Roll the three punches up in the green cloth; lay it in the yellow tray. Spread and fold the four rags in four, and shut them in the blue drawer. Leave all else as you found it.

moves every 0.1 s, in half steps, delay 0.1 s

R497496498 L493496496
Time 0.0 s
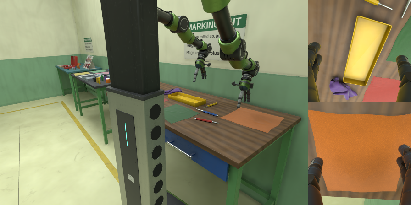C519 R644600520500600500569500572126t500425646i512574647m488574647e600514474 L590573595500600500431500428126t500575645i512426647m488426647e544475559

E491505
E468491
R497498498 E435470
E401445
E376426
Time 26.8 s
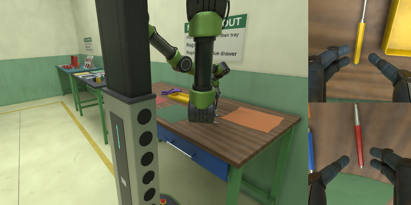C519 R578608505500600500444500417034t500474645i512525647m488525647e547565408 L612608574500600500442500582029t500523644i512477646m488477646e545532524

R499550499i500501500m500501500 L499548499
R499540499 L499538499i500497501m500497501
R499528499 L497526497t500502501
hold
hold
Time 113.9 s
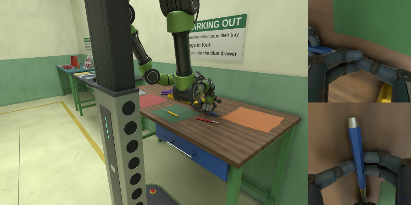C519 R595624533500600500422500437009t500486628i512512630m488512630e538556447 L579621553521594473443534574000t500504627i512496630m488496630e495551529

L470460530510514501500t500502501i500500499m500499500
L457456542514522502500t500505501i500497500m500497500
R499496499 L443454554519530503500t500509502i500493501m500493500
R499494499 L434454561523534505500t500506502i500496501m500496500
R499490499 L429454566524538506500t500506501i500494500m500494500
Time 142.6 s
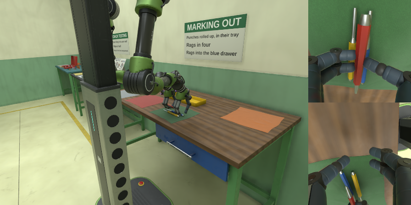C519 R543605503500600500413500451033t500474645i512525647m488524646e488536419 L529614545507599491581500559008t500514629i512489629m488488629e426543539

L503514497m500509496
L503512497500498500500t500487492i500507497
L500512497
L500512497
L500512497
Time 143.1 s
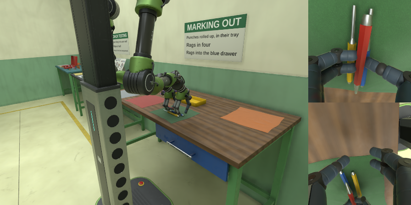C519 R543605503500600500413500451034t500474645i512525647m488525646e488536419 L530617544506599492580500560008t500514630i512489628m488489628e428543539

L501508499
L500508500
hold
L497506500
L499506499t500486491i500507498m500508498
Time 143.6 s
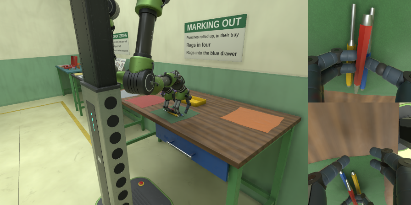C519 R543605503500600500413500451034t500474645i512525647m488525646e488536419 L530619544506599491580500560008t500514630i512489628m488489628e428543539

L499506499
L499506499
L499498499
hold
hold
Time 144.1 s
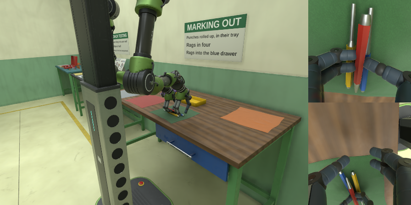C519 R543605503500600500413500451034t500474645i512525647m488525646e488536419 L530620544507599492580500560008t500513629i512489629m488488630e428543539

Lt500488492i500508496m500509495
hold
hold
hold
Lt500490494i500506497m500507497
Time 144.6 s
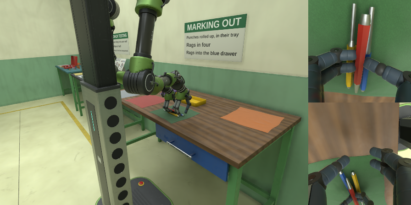C519 R543605503500600500413500451034t500474645i512525647m488525646e488536419 L530620544506599491580500560008t500513629i512489629m488488630e428543539

Lt500492496i500505498m500505498
Lt500497498i500502499m500502499
L499498501t500501500i500500501m500500499
Lt500502500i500499500m500499500
Lt500503500i500497500m500497500
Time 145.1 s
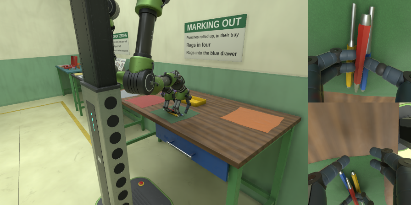C519 R543605503500600500413500451034t500474645i512525647m488525646e488536419 L530620544507599492580500560010t500515629i512488630m488487630e428543539

Lt500502499
Lt500502500i500497500
Li500498500m500498500
Li500498500
hold
hold
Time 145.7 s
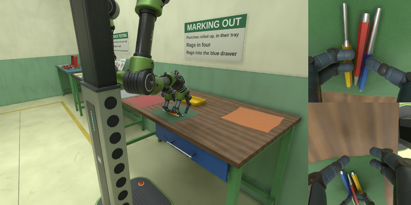C519 R543605503500600500413500451034t500474645i512525647m488525646e488536419 L530620544507599492580500560017t500517629i512483630m488483630e428543539

L499494499
L499490499
L499480499t500501500
L497474500i500500501m500500501
R496500502 L494468500500498500500
R493502505500498500500 L487466502
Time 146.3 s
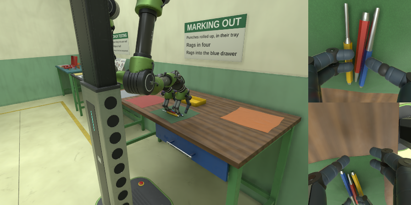C519 R543605503500600500413500451034t500474645i512525647m488525646e488536419 L530616544507599492580500560018t500518629i512483631m488483631e427543539

R485504511500496500500 L473468508501496501500
R477508517500494500500 L458470513504496504500
R468510523500494500500 L443470518506494505500
R463512526500492500500 L433472520506492505500
R460512529500492500500 L429472522506490505500
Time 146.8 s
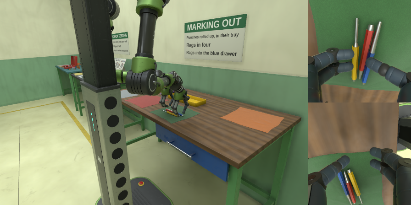C519 R539607506500600500415500448034t500474645i512525647m488525646e492537418 L522610547505600494578500563018t500518629i512483631m488483631e420542539

R459514530500490500500 L426474522507490507500
R459514530500490500500 L426474522507492507500
R462512527500492500500 L430476520507492507500
R468510523500494500500 L444480517
R477508517500494500500 L459486512504494504500
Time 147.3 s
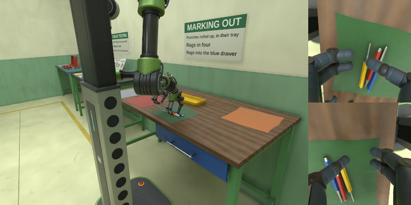C519 R531610512500600500418500443034t500474645i512525647m488525646e498538419 L508605551501600499574500567018t500518629i512483631m488483631e408539539

L475492507
R493502505 L487496505501498501500
hold
hold
hold
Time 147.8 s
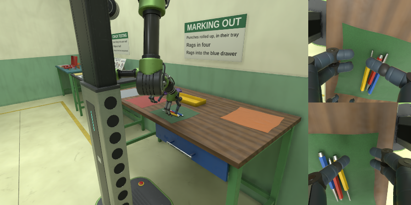C519 R530610513500600500419500441034t500474645i512525647m488525646e499538420 L505604552500600500573500568018t500518629i512483631m488483631e406538538

hold
hold
hold
L501500499
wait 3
Lt500500501m500499500
Lt500507507i500493506m500493506
Lt500525516i500476515m500476515
Lt500544517i500456517m500456517
Lt500545510i500451509m500451509
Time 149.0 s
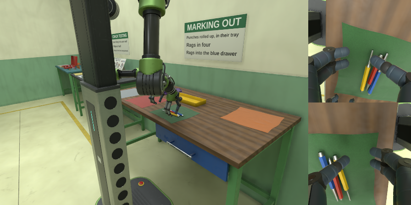C519 R530610513500600500419500441034t500474645i512525647m488525646e499538420 L505604552500600500573500568062t500541645i512461646m488461646e406538539

hold
Lt500514498i500482497m500483497
Lt500508498
hold
L499500499t500501499i500501500m500501500
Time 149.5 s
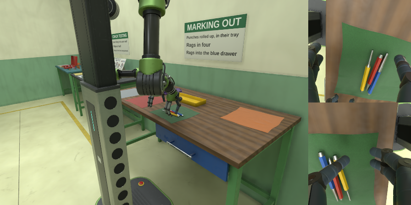C519 R530610513500600500419500441034t500474645i512525647m488525646e499538420 L505604552500600500573500568126t500574646i512426647m488427646e406538539

Lt500495501i500503501m500503501
R499502501 L498504496500502500500t500497500i500503500m500504500
R497502503 L500506494t500496500i500505500m500505500
R496504504 L501510493500504500500t500493499i500508499m500508499
R494504503 L501510493t500495500i500501500m500501500
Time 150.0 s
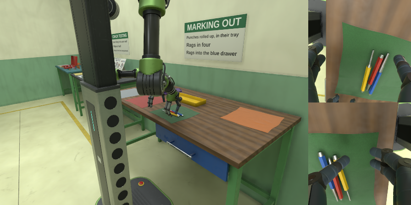C519 R529611513500600500419500441034t500474645i512525647m488525646e500538420 L505605551500600500574500568118t500568646i512433647m488434647e406538539

R496504502 L500512492500504500500t500492502i500505502m500506502
R496504502500498500500 L500512492500504500500t500496500i500506500m500506500
R497506503 L500512492500504500500t500490499i500511499m500511499
R496506504 L498512493500504500500m500509499
R496506504 L498512493501504499500t500490499i500510499m500510499
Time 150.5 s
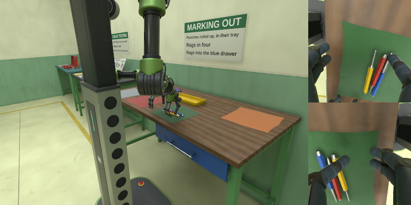C519 R529612514500600500420500441034t500474645i512525647m488525646e500538421 L505607550500600500575500566095t500556646i512443647m488445647e407538539

R494504503 L500512492501504499500t500489500i500512500m500512500
R494504503501498501500 L500512492500504500500t500488500i500513500m500512500
R494504503 L500512492500504500500t500488500i500513500m500512500
R494504503 L501512493500504500500t500496500i500503500m500503500
R497506503 L501512493500504500500t500489499i500509500m500509500
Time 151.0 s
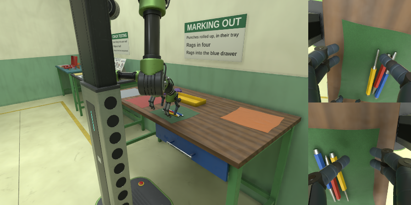C519 R528613515499600500420500440034t500474645i512525647m488525646e500539421 L505610548500600500577500563065t500541645i512459646m488459647e407538540

R497506503 L501512493500504500500t500494500i500506500m500506500
R497506503 L500512492500504500500t500488500i500512500m500512500
R496506504501498499500 L500514492500504500500t500490500i500512500m500512500
R494508503 L498516493t500495500i500503500m500503500
R496512502 L498520496t500488497i500509498m500509498
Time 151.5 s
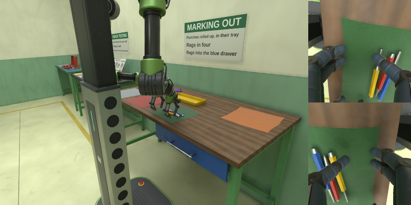C519 R527614516500600501421500439034t500474645i512525647m488525646e501539421 L505613547500600500579500561040t500528645i512471647m488472647e407539541

R497518500500500500500 L499524499t500499500i500501500m500501500
R500520500 L500526500t500493498i500507499m500507499
R500518500 L500524500t500503502i500501501m500500501
R500514500 L500518500t500497500i500503500m500503500
L500512500t500503502i500499501m500499501
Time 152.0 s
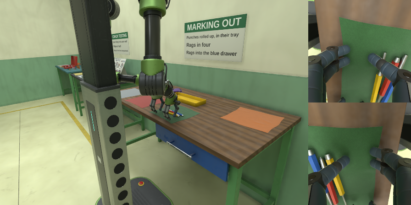C519 R527618516500600501421500439034t500474645i512525647m488525646e501539422 L505617547500600500579500561031t500524645i512476646m488476646e408539541

hold
hold
Lt500501500
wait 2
R500502500 L499500499
L499502499
R500506500 L499504499
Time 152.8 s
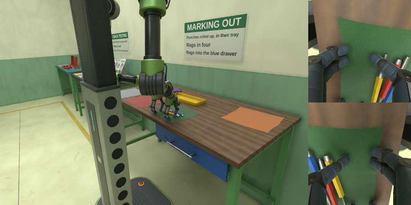C519 R527618516500600501421500439034t500474645i512525647m488525646e501539423 L505618547500600500579500561033t500526646i512475647m488475647e408539541

R499506499
R499506499 L500506500
R499506499 L500506500
R499508499 L500508500
hold
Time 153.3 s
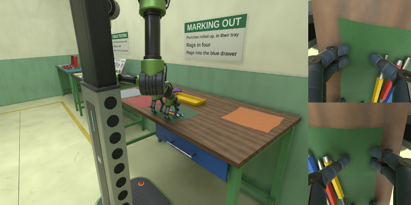C519 R527619516500600501421500439034t500474645i512525646m488525646e501539423 L505619547500600500579500561033t500526646i512475647m488475647e409539541

R500506500 L500506500
R500504500i500500501 L500504500t500501500
Rm500501501 Lm500499500
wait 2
Rt500503500i500498500m500498500 Lt500498500i500502500m500501500
R503504500t500508498i500494499m500494499 L501504501t500493498i500505499m500505499
R504504501t500515495i500489497m500489497 L503504503t500487496i500510498m500510498
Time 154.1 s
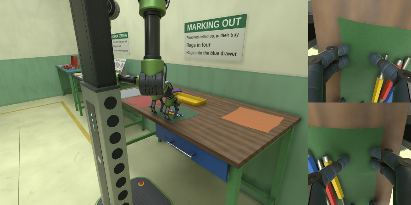C519 R527619516500600500421500439032t500475645i512524646m488524646e501539423 L505619547500600500579500561033t500525645i512475646m488475646e409539541

R506504503t500520492i500484495m500484495 L504504504t500480492i500515495m500516495
R506504503t500518493i500485495m500485495 L504502504t500482492i500515495m500515495
R504502504t500511496i500490497m500490497 L504502504t500488496i500512497m500511497
R504502504t500504500i500494499m500495499 L503502503m500507499
R503504503t500500502i500498501m500498501 L503502503t500498501m500503500
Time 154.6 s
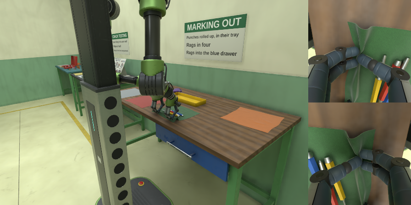C519 R528620516500600500421500439000t500495638i512508642m488508642e501540424 L506620548500600500579500561000t500505638i512492642m488492642e410540540

R503504503t500501501i500497500m500497500 L503504503t500497500i500505499m500504499
R504506504t500501501i500497500m500497500 L504506504t500498501i500503500m500503500
R506508503t500505499i500495499m500495499 L504506504t500495499i500506499m500506499
R506506503i500495499 L504508504
R506506503t500509496i500491497m500491497 L504506504t500491496i500509497m500509497
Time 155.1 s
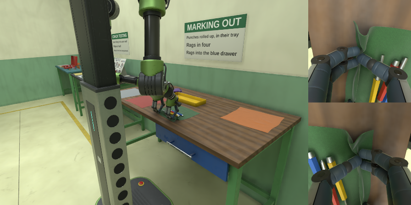C519 R529620517500600501421500439000t500495641i512508643m488507643e501540425 L507620548500600500579500561000t500504640i512492643m488492643e411540540

R507506504t500510495 L506506505i500509497
R507506504t500511495i500490497m500490497 L506506505t500490495i500510496m500510496
R507506504 L506506505
R506506503i500490496m500490496 L504504504
R504506501t500512494i500489496
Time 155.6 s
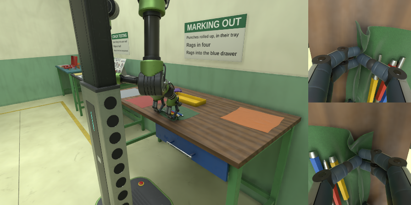C519 R530620518500600501421500439000t500495641i512507644m488506644e500540426 L508620549500600500579500561000t500504640i512493644m488493643e412540539

Rm500489496 Lt500489495
R501504501 Li500510496
L500506503m500510496
R500506500i500489495 Li500511496m500511496
Rm500489495
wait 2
R503502500 L500502503i500512495
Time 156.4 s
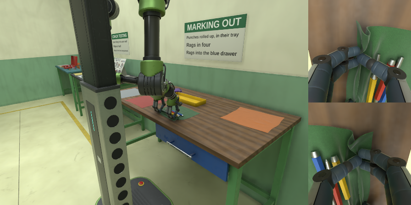C519 R530620518500600501421500439000t500495641i512506644m488505644e500540426 L508620549500600500579500561000t500504641i512493644m488493644e412540539

R504498501 L503498503
R506490503 L504490504t500488494m500511495
R507482504 L504484504
R507476507499500501500t500513493 L506478505499500501500
R510476507497500503500 L507476507
R513480509495500506500 L512478508496500504500
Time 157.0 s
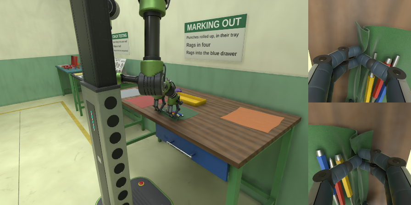C519 R532617519499600500421500439000t500495641i512506644m488505644e500540427 L509617550500600500579500561000t500504641i512493644m488493644e412540539

R516482512493500507500 L513482509495500509500
R519484515492500509500 L516484512492500512500m500512495
R519484515492500512500 L518484513492500512500
R519486515491500513500 L519486515491500513500
R521488516491500513500 L518488513491500513500
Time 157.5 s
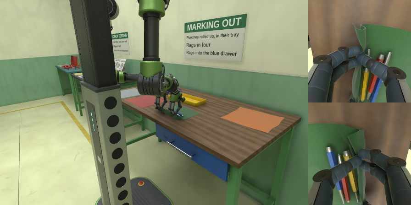C519 R535614522493600495421492440000t500495641i512506644m488505644e500542433 L512614552494600495579508561000t500504641i512493644m488493644e418542537

R522492515491500513500 L519492515491500513500
R522494517491500513500 L519494515491500513500
R521496516491500513500 L521496516491500513500
R521496516489500512500 L521496516491500513500
R519496515492500509500 L518498513491500510500
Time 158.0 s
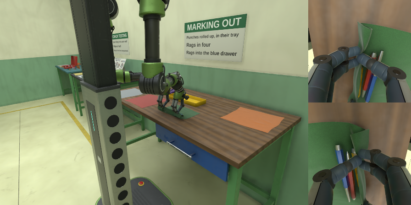C519 R539613525484598489422481440000t500495641i512506644m488505644e502543442 L516613555485598489578519560000t500504641i512493644m488493644e427543537

R515496511493500507500 L513496509493500507500
R509498505 L507498507496500504500
L501498501
hold
hold
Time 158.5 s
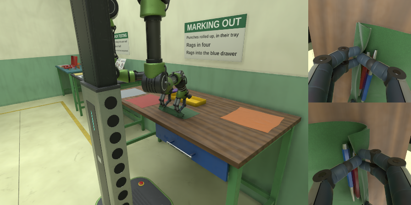C519 R541612527480597485423475441000t500495641i512506644m488505644e503544446 L518612557480597485577525559000t500504641i512493644m488493644e431544538

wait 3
R500500497
R500500497
hold
hold
R501500501499500501500 L501500501499500501500
R507500504497500503500 L506500505497500503500
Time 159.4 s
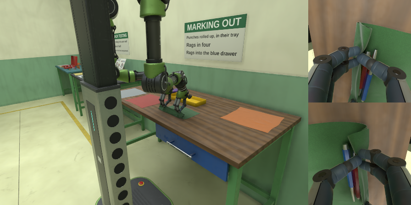C519 R541612527480597485423475441000t500495641i512506644m488505644e503544447 L518612557480597485577525559000t500504641i512493644m488493644e432544538

R512502508496500507500 L510502509496500507500
R515502511495500509500 L513502512495500509500
R518502513493500510500 L516504515493500510500
R519504515492500509500 L519504515492500509500
R520504513492500509500 L519504515492500509500
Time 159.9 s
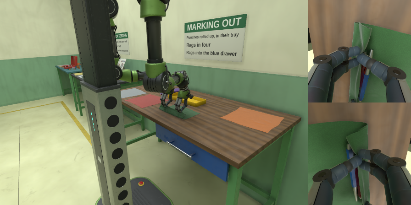C519 R544613529475595482424469442000t500495641i512506644m488505644e506544453 L521613559476595481575531558000t500504641i512493644m488493644e439544539

R519504512492500509500 L518504513493500510500
R518504513495500509500 L518504513495500509500
R518506513495500509500 L518506513495500509500
R519508512495500506500 L518508513495500506500
R518508513495500506500 L518510513495500506500
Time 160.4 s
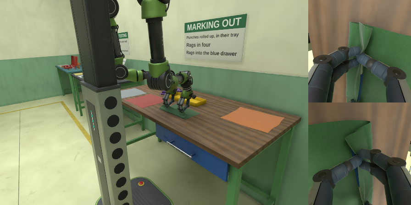C519 R548614531470592477427462444000t500495641i512506644m488505644e510543460 L525614561470592477573538557000t500504641i512493644m488493644e447543542

R518510513495500506500 L518510513495500506500
R518508513496500507500 L516510512
R516508509 L515508511497500506500
R512506508497500503500 L510506509
hold
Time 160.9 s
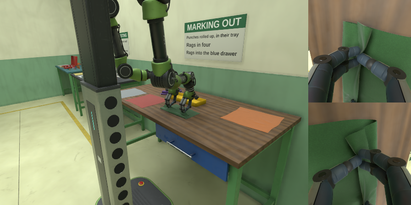C519 R551616534466590474428457445000t500495641i512506644m488505644e514542466 L528616564466590474572543555000t500504641i512493644m488493644e453542544

L501500501499500501500
R500500500 L500498500
hold
hold
R503500500 L501502501
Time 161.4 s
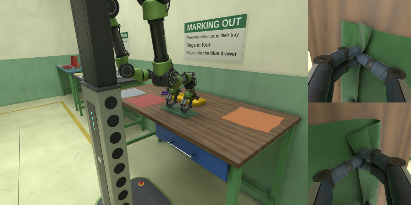C519 R552616535466590474428457445000t500495641i512506644m488505644e515542467 L529616565465590473571544555000t500504641i512493644m488493644e454542544

R504502501 L503504503
R504504501 L504504504
R503504503t500511495i500490496m500491496 L503504503t500490495i500510496m500510496
Rt500507497i500494498m500494498 Lt500494497i500507497m500507497
Rt500505498i500495498m500496498 Lt500495498i500505498m500505498
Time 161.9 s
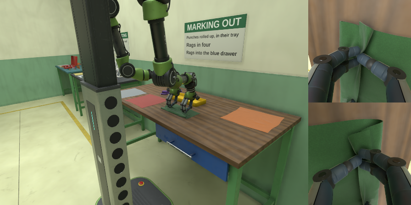C519 R553617535465590474428456445000t500495642i512506644m488506644e515542468 L530617565465590473571544555000t500504641i512493645m488493645e456542545

R500498500t500502499i500498499m500498499 Lt500498500i500503499m500502499
Rt500496502i500503501m500504501 L499498499t500505503i500497501m500497501
Rt500491503i500506502m500507502 Lt500509504i500494502m500494502
R499498499t500490503i500507502m500508502 Lt500510504i500493502m500493502
Ri500505502m500505502 L500498500t500507502i500495501m500495501
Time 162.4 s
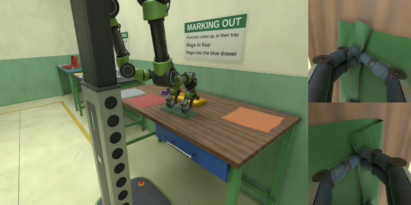C519 R553617535466590474428457445006t500488644i512511646m488511646e515542468 L530617565465590473571544555006t500512645i512489646m488489646e456542545

Rt500495501i500505501m500506501 Lt500505500i500495500m500495500
Lt500504500
R499498499m500503500 L499496499
Lt500501500
R499496499t500496500i500504500m500503500 Lt500503500i500497500m500497500
